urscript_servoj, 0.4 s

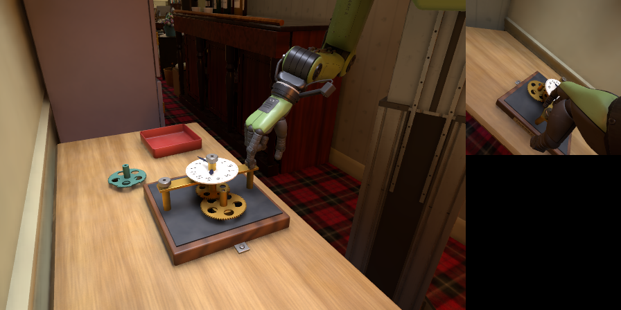R joints -28 18 130 -67 27, 329 -235 108, 0 0 -100, 97 -24 0, 42, tips 15 8 124, 16 87 126, 6 43 74, -10 40 66. Torso joints 819. Base. Camera 848 127 430, -67 -59 -44, -67 75 1
servoj([-0.4874, 0.3123, 2.2611, -1.1664, 0.4739])
rq_move(144)
set_thumb([0.015, 0.008, 0.124])
set_index([0.016, 0.087, 0.126])
set_middle([0.006, 0.043, 0.074])
set_ring([-0.010, 0.040, 0.066])
set_torso([0.819])
set_base([0.000, 0.000, 0.0000])

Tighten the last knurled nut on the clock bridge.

servoj([-0.4682, 0.3661, 2.2412, -1.1833, 0.5677])
rq_move(145)
set_index([0.015, 0.086, 0.125])
set_base([0.000, 0.000, -0.0006])
